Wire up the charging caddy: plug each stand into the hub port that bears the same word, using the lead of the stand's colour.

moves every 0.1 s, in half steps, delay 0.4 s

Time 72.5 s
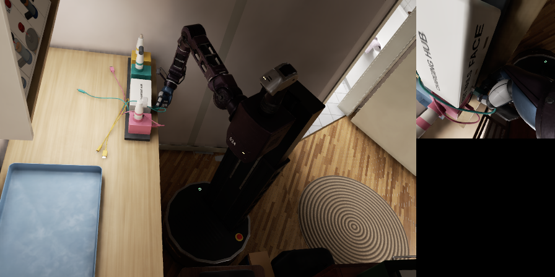C550 R517811530473497404490599500006t513528604i520548605m507546605r491536547l482535543e542724557

R499504496
R498502495
Ri499492497m498489493
R497498497
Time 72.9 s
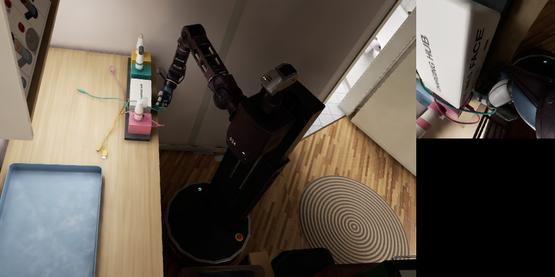C550 R517811530473497404490599500006t513528604i520547605m507546605r491536547l482535543e542725557

R494498498
R492498497
R493498496
hold
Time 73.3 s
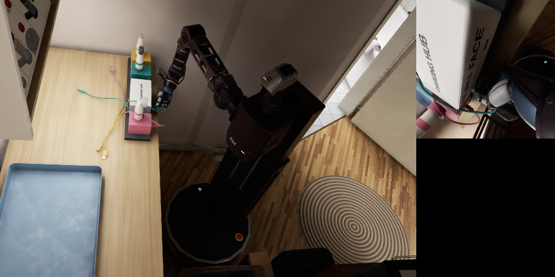C550 R517812530473497404490599500006t512529604i520547605m508546605r491536547l482535543e542725557

hold
hold
hold
R493498496t504523490i498490496m496486492
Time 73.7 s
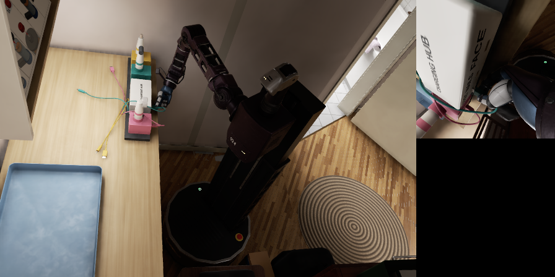C550 R517811530473497404490599500006t512529604i520547605m508546605r491536547l482535543e542725557

R489498494t504524489
R489498494
R489498494i497490496
R488496492
R486496491t505524490
hold
R486498493
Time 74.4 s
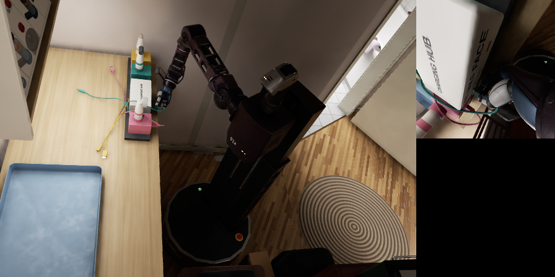C550 R516811530473497404490599500005t512529604i520547605m507546604r491536547l482535543e542725557

R484498490
hold
R486496491
R484494492t507525489
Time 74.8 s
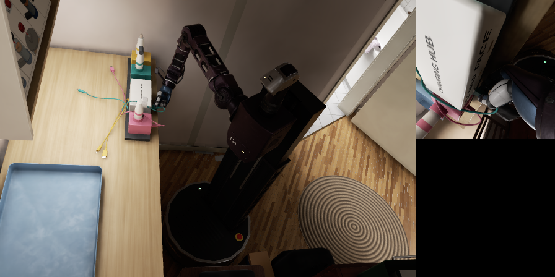C550 R516811530474498404490600500005t511529604i519547605m507546604r491536547l482535543e542725557

R483496494
hold
R489498494
R487500494
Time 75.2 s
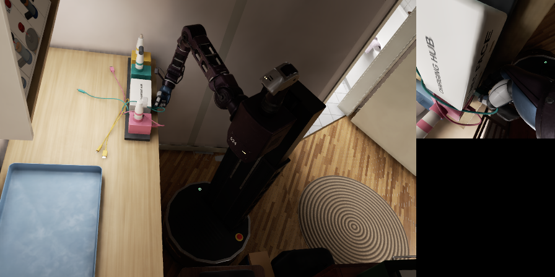C550 R515811529473498404490600500005t512529604i519547605m507546604r491536547l482535543e542725557

R488500492
R486498491
R486496493
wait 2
R487498495t504525489i498488495m498489494
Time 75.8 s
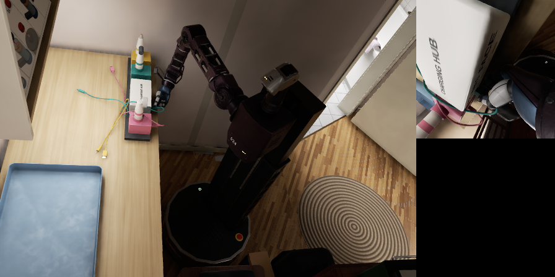C550 R515811529474498404490600500005t512528604i519547605m507546604r491536547l482535543e541725557

hold
R486498493
hold
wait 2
R496498494t506524490i498490496m497489495
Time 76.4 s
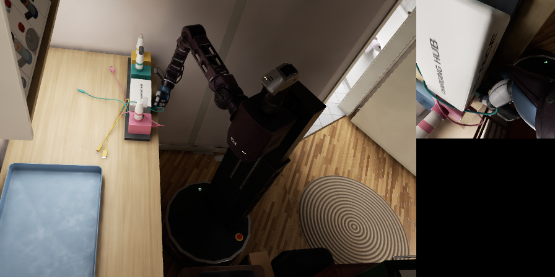C550 R514811529474498404490600500005t510528604i519547605m508546604r491536547l482535543e541725557

R504500495t505518494i499492497m497491496
R504500495t501506498i500497499m499497499
Rt499499500i500501500m501501500
Rt499497500i500503500m501503500
Rt499496500i500505500m501505500
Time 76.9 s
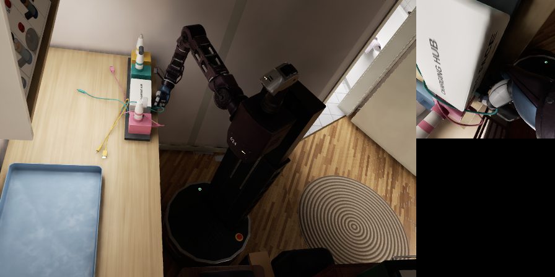C550 R515811529473497404490599500006t512528604i519547605m507546605r491536547l482535543e541725557

Rt500496500i500506500m500508500r500498502l500500501
Rt501499500m499506500r500499503l500498505
Ri500503500r500499506l500499503
Rt501501500m498504501r500499504
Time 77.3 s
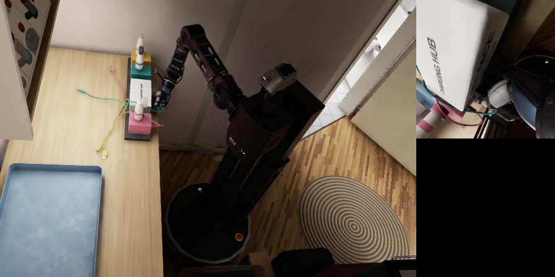C550 R515811529473497404490599500012t511524604i519550605m508549605r491536547l482535543e541725557

Rt501501500r500500503l501500501
R506502502i501500500m498505501r500500502
R521502518m498505501l500500501e503506503
R538502538t501494500i500506500m498513501l500500501e506510506
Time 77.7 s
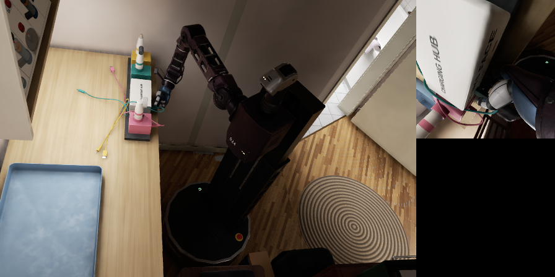C550 R515811529473497404489599500017t512523604i519554605m507552604r491534553l481534547e542724557

R548498557504498499500t500491500i500509500m498518500r500500501l500500501
R546486562510498501500t500492500m500512500l500500501
R520460551524496504500m501502500l500500501
R493434538539492505500m502497500
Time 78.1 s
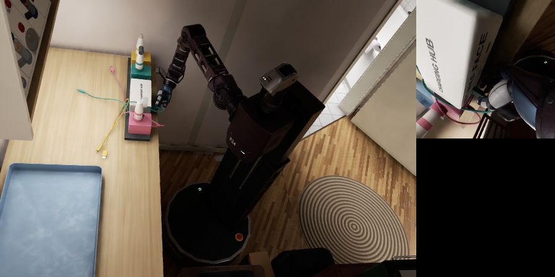C550 R519811533473498404490599500021t512523604i520556605m504556605r491534554l482533548e543725558

R479420531544488507500m501496500
R474420527545486509500l501500501
R478424535542482512500m500499500
R485432543537478515500e505442461
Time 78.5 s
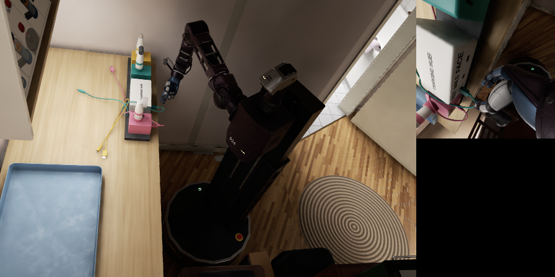C550 R523804545476513404487598517037t512515604i520563605m505566605r491534555l482533549e547714557

R496446547526476517500l500499500e498472476
R504462544516476514500e491494489
R505480527508484509500e491504497
hold
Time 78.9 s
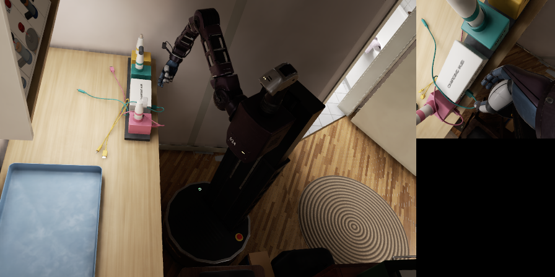C550 R519787555488544411472585545036t512515604i520564605m505564605r491534555l482533550e550696548

R501498498
hold
R501500498 B500500501
B499500511
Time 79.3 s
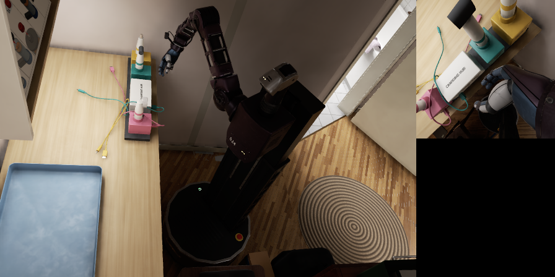C550 R520784560494547412463581546036t512515604i520564605m505564605r491534555l482532550e549695546

B498501527
B497501540
B497501541
B498501529
B499501515
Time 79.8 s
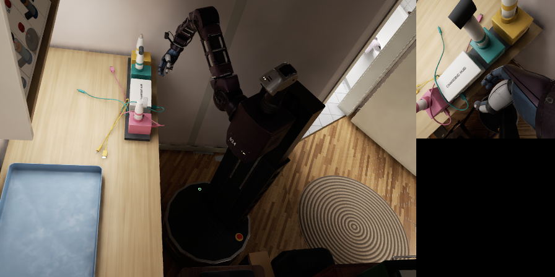C550 R517784557497547412461581544036t512515604i520564605m505564605r491534555l482532550e546695543

B499501516
B499501530
B498502541
B498502538
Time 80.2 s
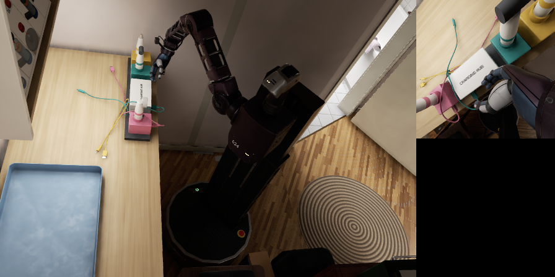C550 R511784547504547412458581541036t512515604i520564605m505564605r491534555l482532550e541695537

B498501525
B499500514
B499501519
B498502533
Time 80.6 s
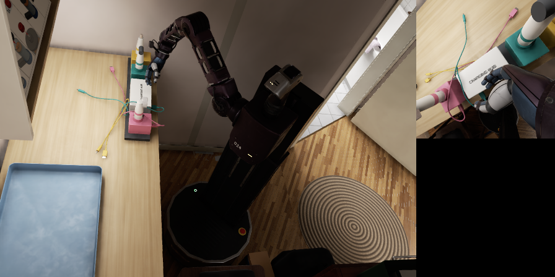C550 R506784537512547413454581537036t512515604i520564605m505564605r491534555l482532550e536695528

B497502541
R502498494 B498501537
B499501522
hold
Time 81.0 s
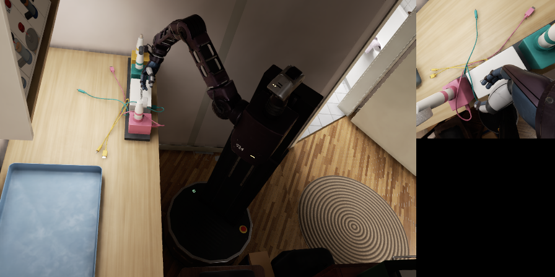C550 R503784530518547414452581534036t512515604i520564605m505564605r491534555l482532550e533695522

hold
R477494480509488510500 B500500500
R449492459518478521500
R434492446523470527500
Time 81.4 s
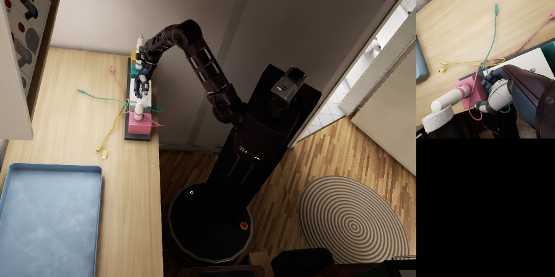C550 R499784519526547416449581530036t512515604i520564605m505564605r491534555l482532550e531695516

R432492441523468531500
R433494437522466535500e485492463
R439496432519466536500
R446502424515466535500
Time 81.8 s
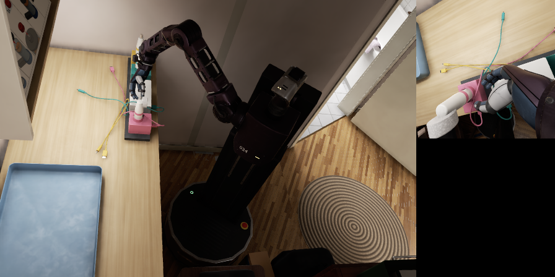C550 R492783514529556423438573530036t512515604i520564605m505564605r491534555l482532550e530693511

R452506418513466536500
R463516411512466538500
R473524406513468536500
R483534403519472536500
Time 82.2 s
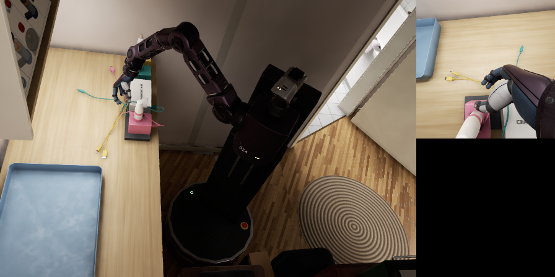C550 R478783501531575441416550520036t512515604i520564605m505564605r491534555l482532550e528691505

R491542404528480535500
R502550414538490530500
R508558427542498525500
R511568443538500519500e450568481
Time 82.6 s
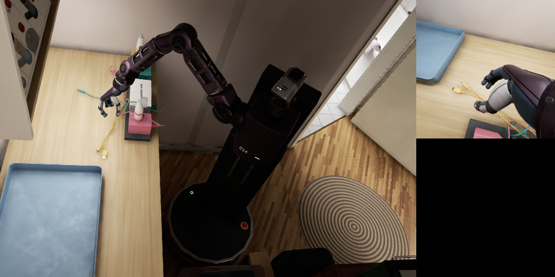C550 R470788482522587456403525501036t512515604i520564605m505564605r491534555l482532550e526695508

R509572461529500514500e453582490
R507562481516500510500e465572496
R503544492e480552504
R503526497501502503500
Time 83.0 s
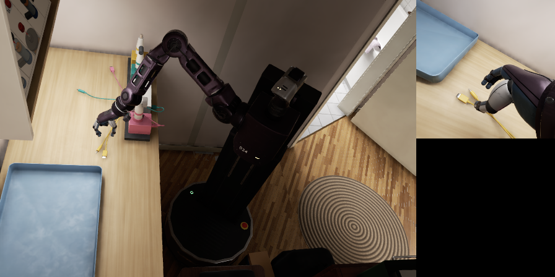C550 R470802465504599486400504498036t512515604i520564605m505564605r491534555l482532550e518705505

R503512499
R501504498500500500500
hold
hold
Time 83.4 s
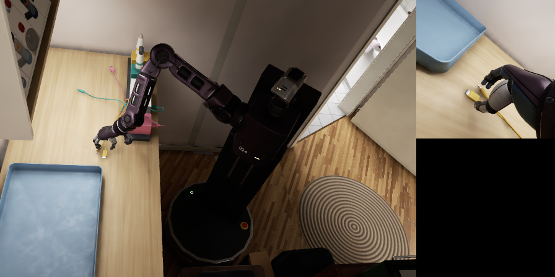C550 R471812462500600493400500498036t512515604i520564605m505564605r491534555l482532550e512717505

R503498499
R503498499
hold
hold
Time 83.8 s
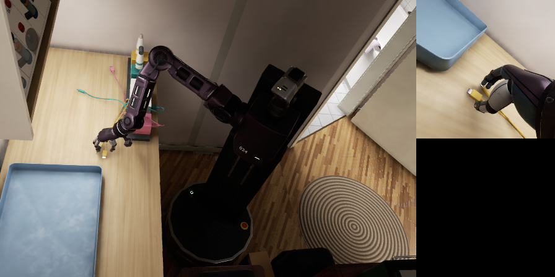C550 R471813462500600494400500499036t512515604i520564605m505564605r491534555l482532550e512718505

hold
R502502501503500499500t500505500i500496500m500495500
R503508503504500499500
R502512501i500496500
R501514498502500501500t501505499
R503516499t500501500
R503516499t501506499i499498500m500496499
R502514501t500498500i500501500m501500500
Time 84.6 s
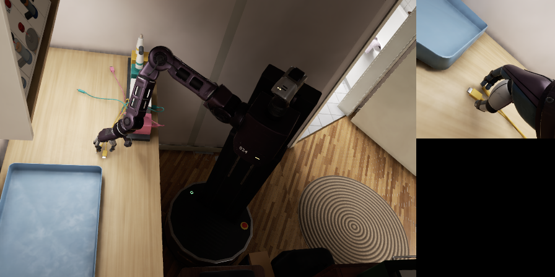C550 R471815463500600495400500499028t512519604i520560605m505559605r491534555l482532550e512719505

R502512501t500504499i500498499m500497499r500500499
R501506498t499501501i500497501m500496501r500499500
R499500497i500497501
Rt500502501i500497501m500496501r500500501
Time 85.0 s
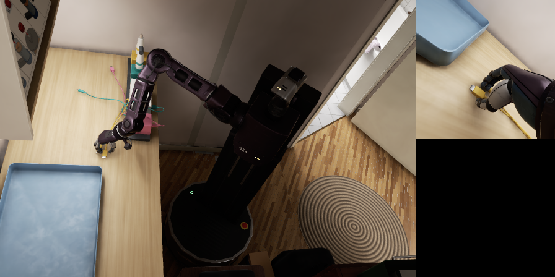C550 R471818463500600496400500499022t513523604i520558605m505557605r491534555l482532550e511723506

Rt500504500i500494500m500495500
Rt500505500i500494500m500494500
Rt500499500i500493500m500499500
Rt501507498i500496499m500496498r500500499
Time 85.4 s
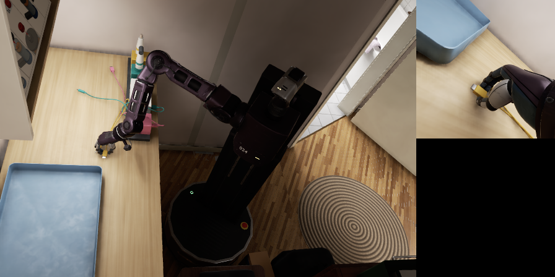C550 R471819463500600496400500499018t512524604i520556606m505553606r492533555l482532550e511724506

Rt502517495i499494497m499493496r500500498l500501498
Rt503524491i498492496m499490495r500500497l501500498
Ri498491496l501501498
R502494501500502500500i498489496m499489495r500500498l501501498
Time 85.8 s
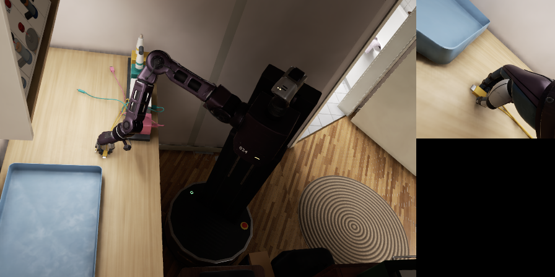C550 R471819463500600496400500499015t512523605i520551606m506551606r492534556l482532550e511724506

R503472510498506499500t502521492r500500498
R503446522498512499500r500500498l500500498
R504436550499524497500
R502440575500534494500r500500498l500500498
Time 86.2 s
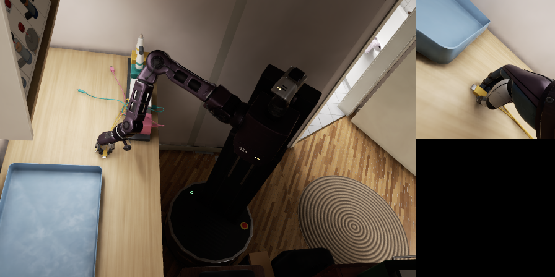C550 R471819463500600496400500499012t513526604i520552606m505551606r492534553l483533547e511723506

R495448589503538491500
R486454595508540490500
R483460598510540489500r500501498l500501499
R488464597511540487500
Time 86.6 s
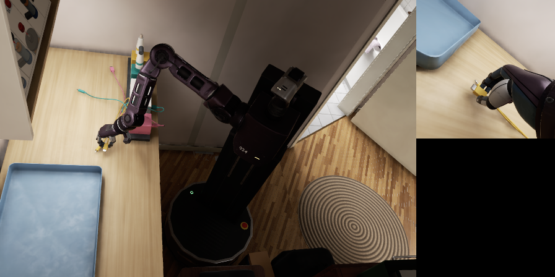C550 R471807473502600494401502516013t513526604i520552605m504551605r492534550l482534545e516708505

R494464597506542489500
R500466599501542492500
R509472603496540492500
R519476604491540495500t501521492r500501499l500501499
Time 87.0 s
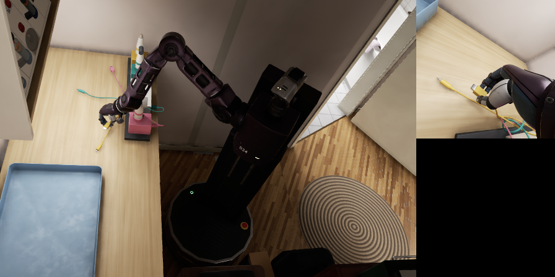C550 R468799491508600498409508540013t513526604i520552606m504551605r492534549l482534544e520696497

R533480600490540499500
R543484597493538502500
R552488588496532505500
R558492577499528508500
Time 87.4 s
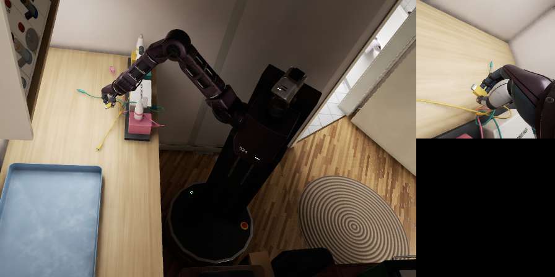C550 R468792513513599493426514566012t513526604i520552605m504551605r492535548l482535543e525693503

R553496561502522511500
R544498543503514510500
R528498522502508505500
R514500509504504501500
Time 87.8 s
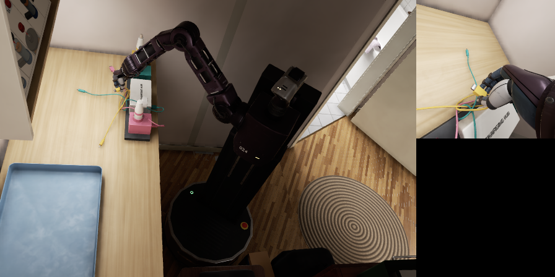C550 R479789535506599485447516583012t512526604i520552605m504551606r492535547l482536543e531690510

R506500502
hold
R503500497500500500500
hold
